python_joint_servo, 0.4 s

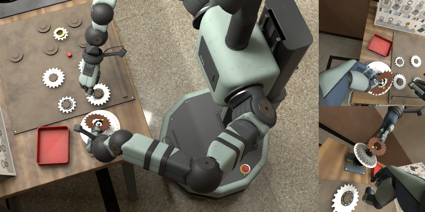R joints 123 42 62 115 40 -5 -64, 481 -93 968, 0 0 -100, 63 78 0, 8, tips 14 25 90, 15 54 92, 5 37 62, -8 34 55. L joints 125 33 60 92 48 -37 38, 515 72 1025, -28 -82 -51, -50 -33 80, 0, tips 13 -34 104, 19 -44 104, 6 -42 105, -8 -36 47. Torso joints 697. Base. Camera 509 588 2453, -13 -35 -93, -95 32 1
right.servo_j([2.145, 0.740, 1.077, 2.011, 0.702, -0.088, -1.119])
right.gripper.move(0.008)
right.move_thumb(0.014, 0.025, 0.090)
right.move_index(0.015, 0.054, 0.092)
right.move_middle(0.005, 0.037, 0.062)
right.move_ring(-0.008, 0.034, 0.055)
left.servo_j([2.182, 0.580, 1.041, 1.614, 0.838, -0.640, 0.655])
left.gripper.move(0.000)
left.move_thumb(0.013, -0.034, 0.104)
left.move_index(0.019, -0.044, 0.104)
left.move_middle(0.006, -0.042, 0.105)
left.move_ring(-0.008, -0.036, 0.047)
torso.move(0.697)
base.move(0.000, 0.000, 0.000)

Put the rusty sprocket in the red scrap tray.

right.move_thumb(0.014, 0.024, 0.090)
right.move_index(0.014, 0.054, 0.091)
right.move_middle(0.005, 0.037, 0.061)
right.move_ring(-0.008, 0.034, 0.056)
left.servo_j([2.233, 0.562, 1.043, 1.575, 0.868, -0.706, 0.651])
left.move_thumb(0.015, -0.052, 0.096)
left.move_index(0.018, -0.036, 0.101)
left.move_middle(0.004, -0.033, 0.100)
left.move_ring(-0.008, -0.035, 0.047)
